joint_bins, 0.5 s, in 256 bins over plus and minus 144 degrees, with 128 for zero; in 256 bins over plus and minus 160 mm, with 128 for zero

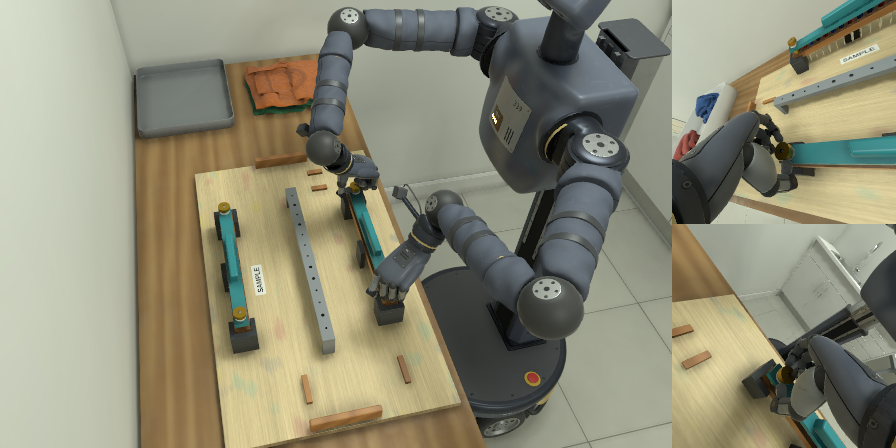R joints 94 16 -111 88 121 -96 -136, 420 -83 102, 0 1 -100, -92 -39 -1, 17, tips 17 25 106, 17 69 107, 6 44 74, -10 40 66, -21 39 60. L joints 89 54 -110 137 39 -90 115, 426 215 101, 0 -1 -100, -90 -43 0, 17, tips 17 -24 106, 17 -70 108, 7 -44 74, -10 -40 66, -22 -40 59. Torso joints 688. Base. Camera 721 911 1143, -16 -65 -75, -97 23 1

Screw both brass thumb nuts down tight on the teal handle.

129 126 127 130 123 125 119 45 128 128 128 128 128 128 128 128 128 128 128 128 128 128 128 126 123 131 125 135 119 141 45 128 128 128 128 128 128 128 128 128 128 128 128 128 128 128 128 128 128 128
